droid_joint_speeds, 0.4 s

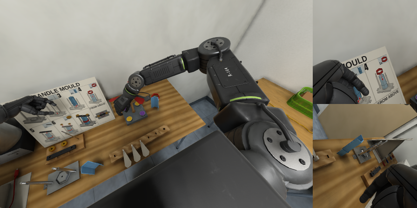R joints 94 36 -113 105 117 -34 -62, 453 -16 189, 19 11 -98, -31 95 5, 8, tips 13 25 105, 13 54 105, 5 37 62, -8 34 56, -18 33 50. L joints 44 66 -38 104 94 -53 22, 536 243 293, -6 -57 -82, -98 21 -7, 16, tips 13 -19 105, 13 -60 106, 5 -36 62, -9 -33 56, -18 -33 50. Torso joints 795. Base. Head -27 54. Camera 120 -32 656, 52 -28 -81, -46 -89 0

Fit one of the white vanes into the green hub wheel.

[-0.04, 0.02, -0.49, 0.53, -1.60, 0.42, 1.92, 0.90, 0.000, 0.000, 0.000, 0.000, 0.000, 0.000, 0.000, 0.000, 0.000, 0.000, 0.000, 0.000, 0.000, 0.000, 0.000, 0.00, 0.00, 0.00, 0.00, 0.00, 0.00, 0.00, 0.80, 0.000, 0.000, 0.000, 0.000, 0.000, 0.000, 0.000, 0.000, 0.000, 0.000, 0.000, 0.000, 0.000, 0.000, 0.000, 0.001, 0.000, 0.000, 0.000, 0.00, 0.00]
